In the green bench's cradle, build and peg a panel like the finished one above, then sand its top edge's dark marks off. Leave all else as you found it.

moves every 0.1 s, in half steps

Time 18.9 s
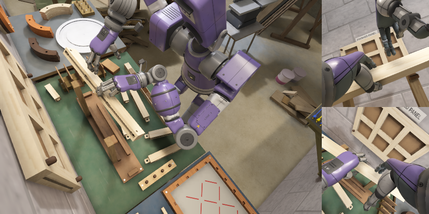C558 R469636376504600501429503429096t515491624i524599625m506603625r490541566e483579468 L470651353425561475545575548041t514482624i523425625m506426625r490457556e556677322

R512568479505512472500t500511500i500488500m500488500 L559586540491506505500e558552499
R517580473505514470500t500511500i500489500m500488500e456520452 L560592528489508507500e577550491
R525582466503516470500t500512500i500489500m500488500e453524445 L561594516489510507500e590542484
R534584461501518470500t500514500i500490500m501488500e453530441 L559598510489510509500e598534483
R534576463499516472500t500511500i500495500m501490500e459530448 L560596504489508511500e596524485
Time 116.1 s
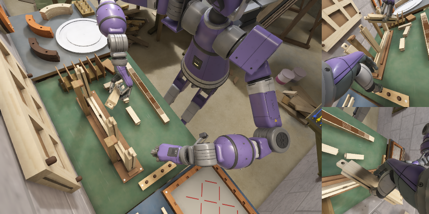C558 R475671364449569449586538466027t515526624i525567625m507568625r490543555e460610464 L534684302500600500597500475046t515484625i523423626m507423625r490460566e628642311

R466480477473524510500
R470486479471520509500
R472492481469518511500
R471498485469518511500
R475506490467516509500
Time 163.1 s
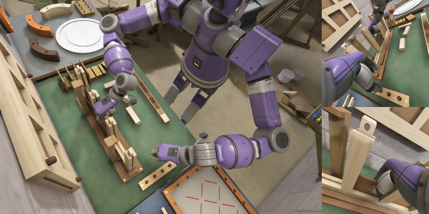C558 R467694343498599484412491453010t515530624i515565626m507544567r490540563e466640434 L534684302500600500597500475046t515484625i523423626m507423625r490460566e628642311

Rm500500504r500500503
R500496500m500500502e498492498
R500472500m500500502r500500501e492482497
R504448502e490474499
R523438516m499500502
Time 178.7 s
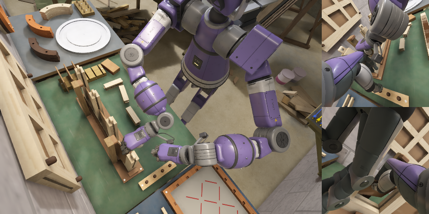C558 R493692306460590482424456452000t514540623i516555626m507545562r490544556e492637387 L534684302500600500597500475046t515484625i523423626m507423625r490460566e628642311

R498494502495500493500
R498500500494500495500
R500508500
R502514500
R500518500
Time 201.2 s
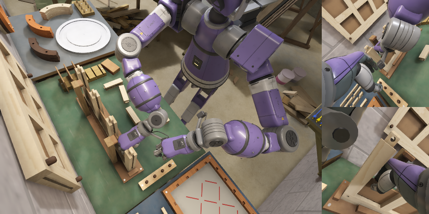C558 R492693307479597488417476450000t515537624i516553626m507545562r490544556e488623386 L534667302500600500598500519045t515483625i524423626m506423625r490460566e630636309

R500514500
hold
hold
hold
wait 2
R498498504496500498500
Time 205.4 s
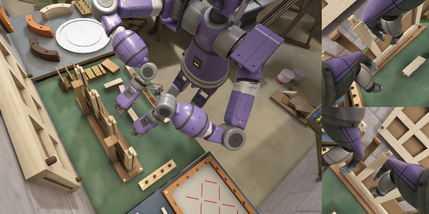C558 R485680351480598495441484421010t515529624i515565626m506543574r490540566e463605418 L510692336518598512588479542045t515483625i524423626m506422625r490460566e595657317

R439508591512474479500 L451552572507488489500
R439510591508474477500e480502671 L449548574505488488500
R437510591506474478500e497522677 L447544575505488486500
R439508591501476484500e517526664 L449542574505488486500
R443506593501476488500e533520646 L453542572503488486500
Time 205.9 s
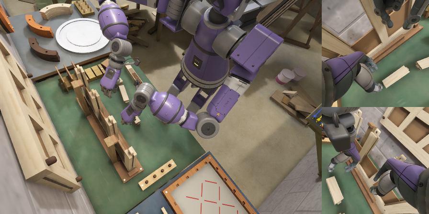C558 R470683375498600498460498408010t515529624i515565626m506543574r490540566e460606462 L496705356528594520579465550045t515483625i524423626m506422625r490460566e575663331

R447506593501476494500e544520631 L466544561503490488500
R451504594498478498500e553520619 L480538542501492492500
R455506598500478500500 L494532526
R455504598500478502500
R457504596502478502500 L500502502502500500500
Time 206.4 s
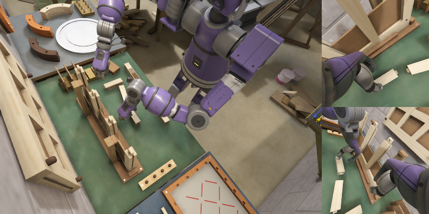C558 R457684402500600497479497402010t515529624i515565626m506543574r490540566e474610493 L493712364532592523575461554045t515483625i524423626m506422625r490460566e567665341

R459504599504478502500 L500500500
R466502587504480500500 L500500500500500500500
R474500568504484500500
R484500543504490500500
R494500518
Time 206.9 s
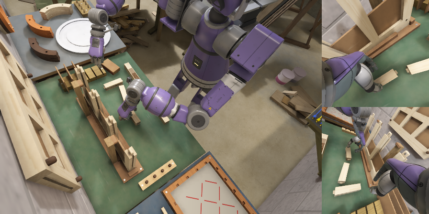C558 R450684420500600500492500400010t515529624i515565626m506543574r490540566e484612504 L493712365532592523575460553045t515483625i524423626m506422625r490460566e567665341

hold
hold
L508522505
L513544509
R500502500 L517550512
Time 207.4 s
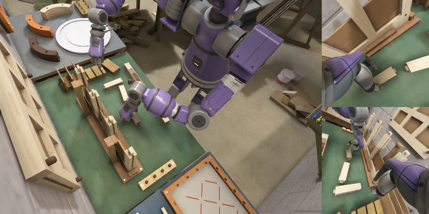C558 R450684420500600500492500400010t515529624i515565626m506543574r490540566e485612504 L495718366532592523575460553045t515483625i524423626m506422625r490460566e568667342

L515542511
L509526507
hold
hold
Lt500497500i500504500m500503500
Lt500495500i500506500m500505500
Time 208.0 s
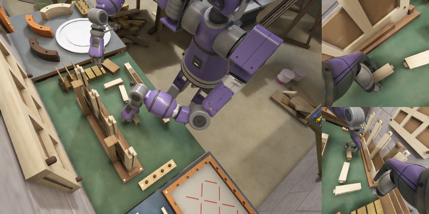C558 R449684420500600500492500400010t515529624i515565626m506543574r490540566e484612504 L496722367532592523575460553044t515483625i524424626m506423625r490460566e571669343

Lt500495500i500506500m500505500
Lt500495500i500507500m500505500
Lt500496500i500507500m500505500
Lt500496500i500507500m500505500
Lt500500499i500502499m500505500
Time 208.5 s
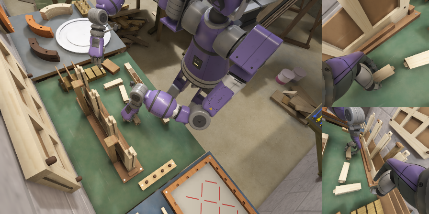C558 R450684420500600500492500400010t515529624i515565626m506543574r490540566e484612504 L496722367532592523575460553030t515478625i524433626m506431625r490460566e571669343

Lm500505500
Lt500497499i500504499m501500500
Lt501490499i499507499m500502499r500500499
Lt501483497i499509498m500504498r500500497
Lt502479496i498510498m499508497
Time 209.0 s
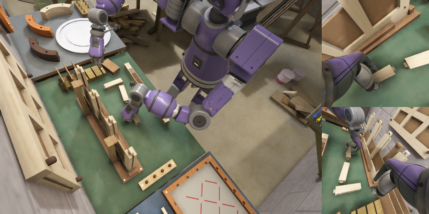C558 R450684420500600500492500400010t515529624i515565626m506543574r490540566e484612504 L496722367532592523575460553028t515477624i524435626m506433625r490460565e571669343

Li499510497r500500497
Lt502481495r500500497
Lr500500497
Lr500500497
hold
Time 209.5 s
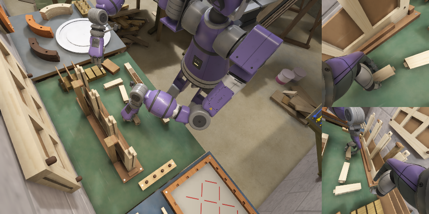C558 R450684420500600500492500400010t515529624i515565626m506543574r490540566e484612504 L496722367532592523575460553027t514476624i524435626m506433625r490460560e571669343

L500496500r500499497
L500474500500500502500
L500448498497500506500
L497432488490498517500i498511497r500499498e511490473
L494428477485496527500e519490468
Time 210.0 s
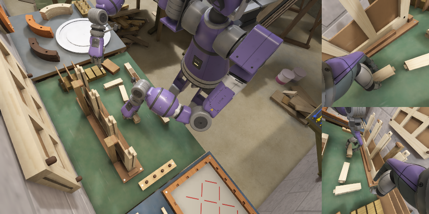C558 R449684420500600500492500400010t515529624i515565626m506543574r490540566e484612504 L496713366526594520577467555027t514476624i524435626m506433625r490459557e572668340

L495428471485496531500e525492468
L493428469485496533500m500508497r499498499e523492470
R500500500 L491430467483496533500e521490472
L491426465481494532500e519488474
L493422465483496531500e514486475
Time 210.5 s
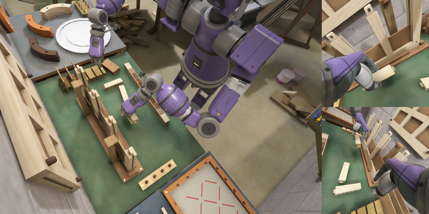C558 R449684420500600500492500400010t515529624i515565626m506543574r490540566e484612504 L493694357496600505579500561027t515476624i524435626m506433625r489457555e578665332

L493416463481496532500e515484473
L495412463479496532500e511482473
L495410463479496530500e509478473
L498410462479496528500e509478473
L498408460479496530500e511476473
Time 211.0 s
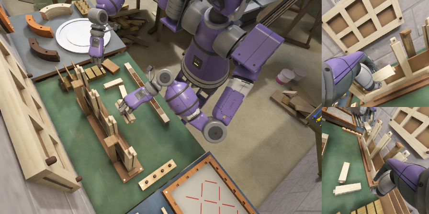C558 R449684420500600500492500400010t515529624i515565626m506543574r490540566e484612504 L490670346468594486572534561027t514476624i524435626m506433625r489456555e581660325

L500416458479496530500e517478473
L502424456477498530500e523480474
L504436452477498530500e532486475
L507448448479496530500e542490478
L507466446481496532500e552496483
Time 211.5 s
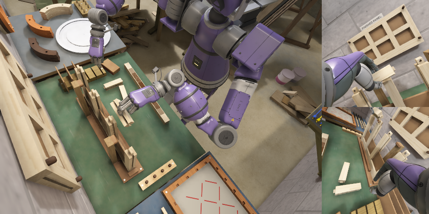C558 R449684420500600500492500400010t515529624i515565626m506543574r490540566e484612504 L490650332444576467556564553027t514476624i524435626m506433625r489456555e588655318

L507484444481498532500
L508502440481498530500
L507512442481498530500
L504526454483500527500
L501532464486500523500
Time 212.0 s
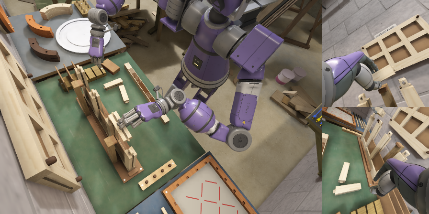C558 R450684420500600500492500400010t515529624i515565626m506543574r490540566e484612504 L491649317427552456535584541027t514476624i524435626m506433625r489456555e603658317

L500520482493500513500
L501508494
hold
hold
hold
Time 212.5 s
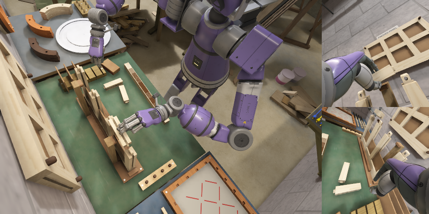C558 R449684420500600500492500400010t515529624i515565626m506543574r490540566e484612504 L491652315424546454530588538027t514476624i524435626m506433625r489456555e606659319

L500514502496498502500
L500528502492496503500t503482495e499512510
L500532502488496503500e499512510
L500524502486498503500
L500522502486498503500
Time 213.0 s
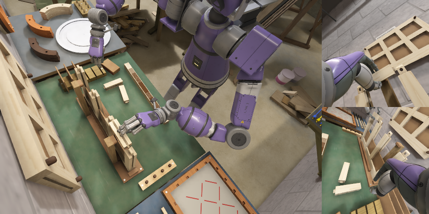C558 R449684420500600500492500400010t515529624i515565626m506543574r490540566e484612504 L491658315424539448527592530027t515476624i524435626m506433625r489456555e606662321

L500520502488500503500
L500514500492500503500
hold
hold
hold
L500502500498500500500
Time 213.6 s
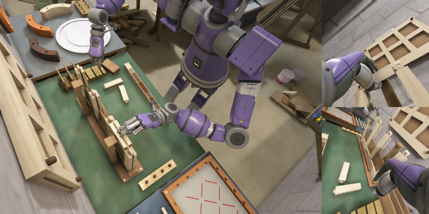C558 R449684420500600500492500400010t515529624i515565626m506543574r490540566e484612504 L491660315424535446525593525027t515476624i524435626m506433625r489456555e606663322

L500508502494502501500
L500520502
L500528500
L500520500
hold
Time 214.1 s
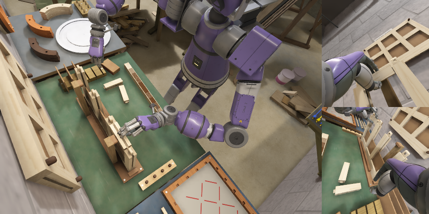C558 R449684420500600500492500400010t515529624i515565626m506543574r490540566e484612504 L491664315423533446525594522027t515476624i524435626m506433625r489456555e606664323

hold
hold
L500526498
L500554498
L500572498e493512513
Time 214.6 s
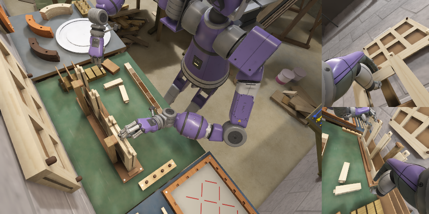C558 R450684420500600500492500400010t515529624i515565626m506543574r490540566e484612504 L491672315423533446525594522027t515476624i524434626m506433625r489456555e606666325

L498574498t501483496m499509496
L500570498
L500558500502502498500
L500534498
hold
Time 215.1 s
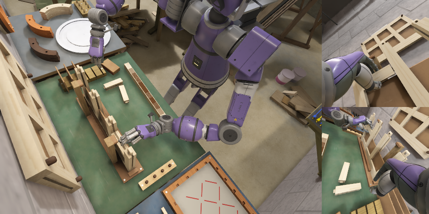C558 R450684420500600500492500400010t515529624i515565626m506543574r490540566e484612504 L491685315422534447525594523027t515476624i524435626m506433625r489456555e604669328

hold
hold
hold
L500506498
L500514498
L502520498
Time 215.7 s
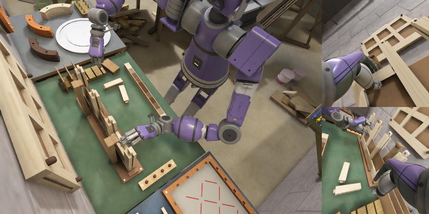C558 R449684420500600500492500400010t515529624i515565626m506543574r490540566e484612504 L491687315422534447525594523027t515476624i524435626m506433625r489456555e603669329

L502518498
L500512500
L500506500
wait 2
Rt500499500i500502500m500500501
Rt500490502i500512502m499501512
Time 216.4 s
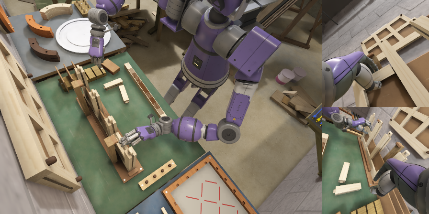C558 R450684420500600500492500400011t515529624i515566626m506543575r490540566e484612504 L491689315422533446525594523027t515476624i524434626m506433625r489456555e603669329

Rt500476502i503526502m499513534
Rt500465499i507534499m498544547
Rt500468497i506526497m500558538
Ri506517496m501544517
Rm502525502
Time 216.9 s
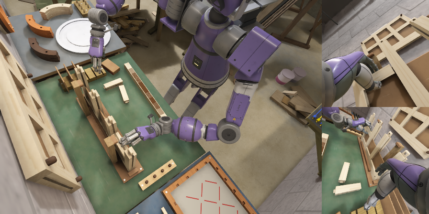C558 R450684420500600500492500400096t515489623i523604625m505598626r490540566e484612504 L491689315422533446525594523027t515476624i524434626m506433625r489456555e603670329

Rm501511499
hold
Rm500503500
hold
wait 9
R508516477505510494500t500507501i500492501m500496500 L500500500
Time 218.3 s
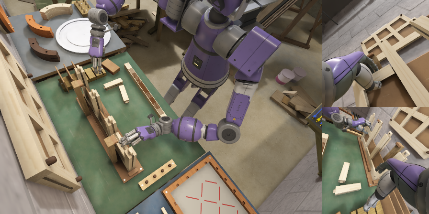C558 R450685420500600501491501400096t515488623i524606624m506607625r490540566e484612504 L491689315422533446525594523027t515476624i524434626m506433625r489456555e603669329

R519530452509522491500t500513501i500486501m500491500 L500498500t501487497i499508498m500507498
R524538438513528489500t500515501i500484501m500488500 Lt500495499i500503499m500502499
R526536440515530487500t500513500i500486500m500488500 L500498498t500501500i500499500m500499500
R527534444517532486500t500512500i500486500m500488500 Lt500501500i500498500m500498500
R529532448517532488500t500513500i500488500m500488500e452496429 Lt500501500i500498500m500497500
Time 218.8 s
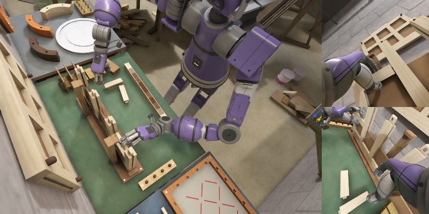C558 R457694405514598513467517407062t515509624i524582625m506589625r490540566e472611489 L491688314423534447525594523031t515478624i524433626m506432625r489456555e603669329

R530528459517534490500t500508500i500494500m500488500e462498436 Lt500502500i500497500m500497500
R531522469515536493500t500505500i500497500m500494500e471498445 Lt500505500i500493500m500494500r500501502
R532520481512536497500t500502500m500495500 Lt500506500i500492500r501502506
R531516489512536499500t500501500m500499500 Lt500503500r501503506
R533516495512536499500t500505500i500496500m500497500r500500498 Lt500499500i500498499r501502507
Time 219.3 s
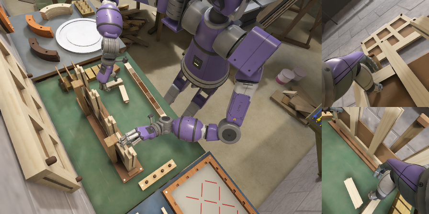C558 R466700399523595520440530426048t515516624i524577625m506580625r490540566e464611475 L491688314423534447525594523044t515484624i524424626m506425625r490459561e603669329

R530514499510536499500t500499500i500500501m500499500r500500501 Lt500498500r500501505
R526514500508538499500t500504500i500498500m500497500r500500499 Lr500500504
R524518504508538499500t500499500i500502500m500499500r500500501 L504500502
R520526506508538497500 L523494516
R518532504507536495500 L541488530500500498500
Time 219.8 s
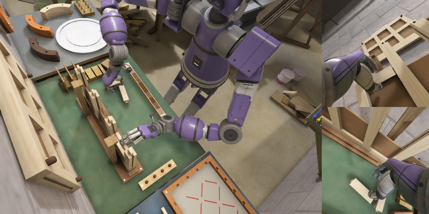C558 R472705399532593518419536453045t515517624i524577625m506577625r490540566e462615468 L494687317423534447526594523042t515482624i524425625m506425625r490460566e605669329

R520540506505530494500t500499500e494516473 L553484531505502490500e553488487
R519542508502522496500 L552484523508506483500
R512528505502512496500 L546488506510510475500
R504510502500504498500 L537492491511510471500
L532494485511512469500
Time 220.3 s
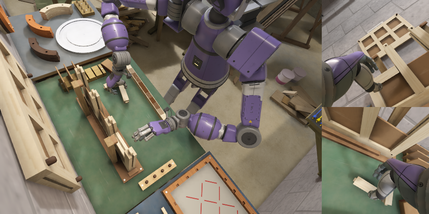C558 R476712400537592515415540466046t515517624i524577625m506577625r490540566e461618464 L507685320429554455546584528042t515482624i524425625m506425625r490460566e620662323

L528494481513512467500
L526494478513512467500
L528496477513512467500
L528498477513512467500
L528498477513512467500
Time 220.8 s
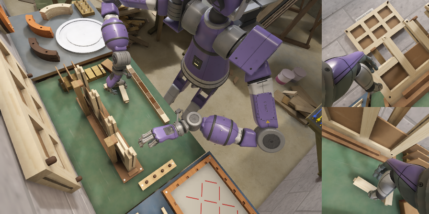C558 R476712400537592515415540465046t515517624i524577625m506577625r490540566e461618464 L515685314445578470572563530042t515482624i524425625m506425625r490460566e629647314

L530498475513510467500
L530498475513510467500
L530498475513512467500
L530498475513512467500
L530498475515510467500e502436482
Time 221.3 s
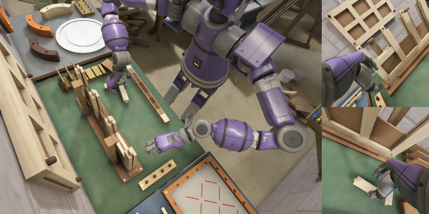C558 R476712400537592515415540465046t515517624i524577625m506577625r490540566e461618464 L524685308469594485590535527042t515482624i524425625m506425625r490460566e633630308

L531498473515510467500
L530498475513510467500
L530500477513512467500
L528500483513510471500
L521500486510508475500
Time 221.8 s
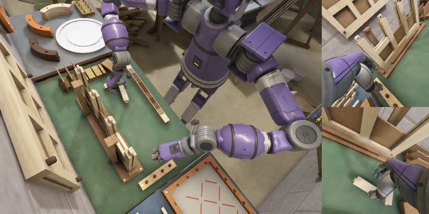C558 R476712400537592515415540465046t515517624i524577625m506577625r490540566e461618464 L533685302495600498598505521042t515482624i524425625m506425625r490460566e631618305

L513500493507506485500
hold
hold
hold
R508522503
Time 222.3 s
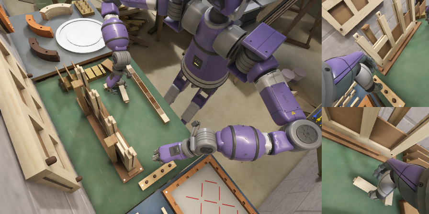C558 R476712400537592514415539465046t515517624i524578625m506577625r490540566e461618464 L534684302500600500598500519042t515482624i524424625m506425625r490460566e630616304

R518544506
R519550508
R515542507
R510524505
R504508500
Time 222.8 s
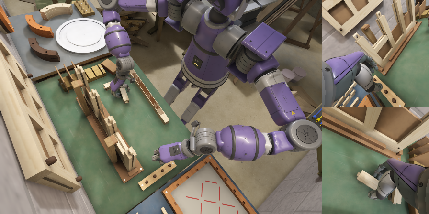C558 R480722402537592515415540465046t515517624i524578625m506577625r490540566e462624461 L534685302500600500598500519042t515482624i524424625m506425625r490460566e630616304

hold
R500500500t500503500i500497500m500497500
Rt500505500i500495500m500495500
hold
Rt500504500i500495500m500495500
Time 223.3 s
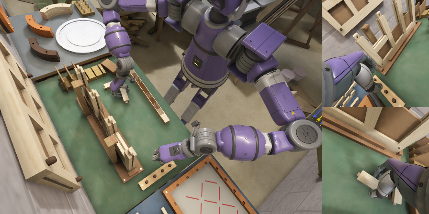C558 R480722402537592515415540465037t515521624i524573625m506573625r490540566e462624461 L534685302500600500598500519042t515482624i524424625m506425625r490460566e630616304

Rt500504500i500495500m500495500
Rt500504500i500495500m500495500
Rt500504500i500495500m500495500
Rt500499500i500495500m501500500
Rt500504499i500499499m500499499
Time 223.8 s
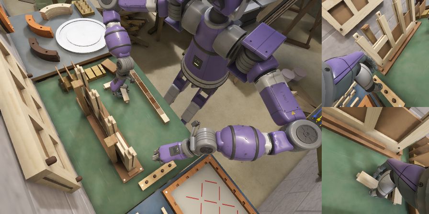C558 R480722402537592515415540465031t515522625i524567626m506568625r490540566e462624461 L534685302500600500598500519042t515482624i524424625m506425625r490460566e630616304

Rt501512497i499497499m500496498r500500498
Rt502519495i499494498m499493497r500500497
Ri499492498m500492497
Rr500500497
Rt501516496r500500497
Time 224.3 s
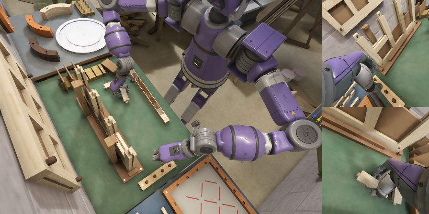C558 R480722402537592515415540465028t515525624i524568625m506568625r490540562e462624461 L534685302500600500598500519042t515482624i524424625m506425625r490460566e630616304

hold
Rr500500497
hold
R500496500
R500476500500498502500r500501498
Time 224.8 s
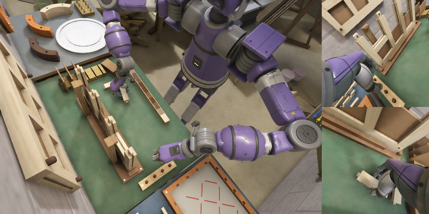C558 R480722402537592515415539465028t515525624i524568625m507568625r490540559e462624461 L534685302500600500598500519042t515482624i524424625m506425625r490460566e630616304

R500456498497498508500e497478512
R499458492492496517500
R497470486489494527500m499491497r500501498
R496478482487494533500
R496482482485494533500
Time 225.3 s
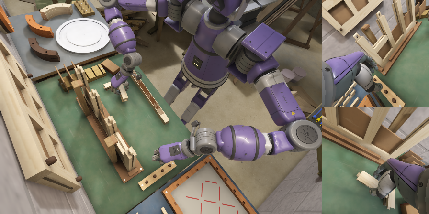C558 R478713398515599507410517459028t515525624i524568625m506568625r490542556e461622463 L534685302500600500598500519042t515482624i524424625m506425625r490460566e631617304

R494480479483494533500
R494480481483494533500
R494478483483494533500
R491476485483494533500
R489472485481494532500
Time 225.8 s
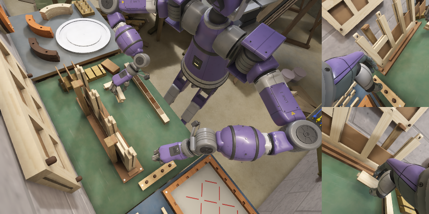C558 R475706393485598491413482454028t515525624i524568625m506568625r490542556e462627461 L534685302500600500598500519042t515482624i524424625m506425625r490460566e630617304

R489468485479494530500
R489464487479496530500
R487460489479496532500
R487458491479496530500e511518515
R487456493479498528500e512518523
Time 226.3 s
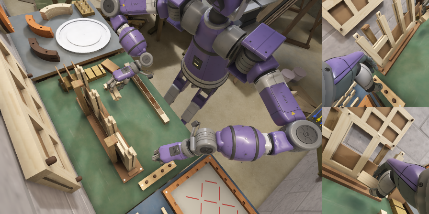C558 R471695389459587472424450457028t515525624i524568625m506568625r490542556e464632462 L534685302500600500598500519042t515482624i524424625m506425625r490460566e630617304

R485450493477498530500e510514521
R483446492477496530500e510510523
R480442494477496530500
R480440494477498530500
R478438494477498530500
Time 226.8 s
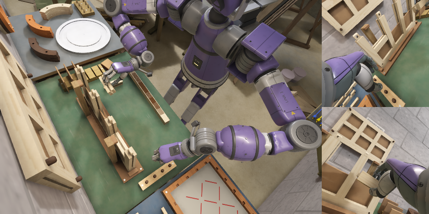C558 R465679387439564454443424469028t515525624i524568625m506568625r490542556e466633468 L534685302500600500598500519042t515482624i524424625m506425625r490460566e630617304

R477432492477496530500
R473428489477496530500e504490520
R469420489479498530500
R463418484489498527500
R460420474498498524500
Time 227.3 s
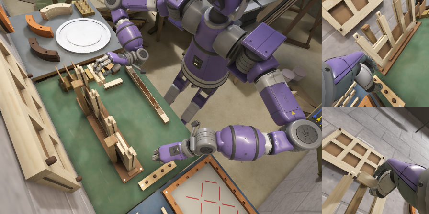C558 R456657383426539444466408481028t515525624i524568625m506568625r490542556e466629472 L534685302500600500598500519042t515482624i524424625m506425625r490460566e630616304

R459436466513500515500
R463462464526504504500
R473488467528504501500
R480504474524502500500e490486481
R489508485514500501500
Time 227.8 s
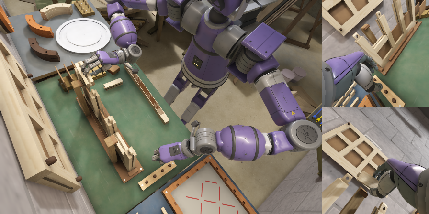C558 R448651375424545454470412463028t515525624i524568625m506568625r490542556e464623471 L534685302500600500598500519042t515482624i524424625m506425625r490460566e630616304

R496504496506500501500
hold
hold
hold
R500514500498500502500
R500528500498500504500
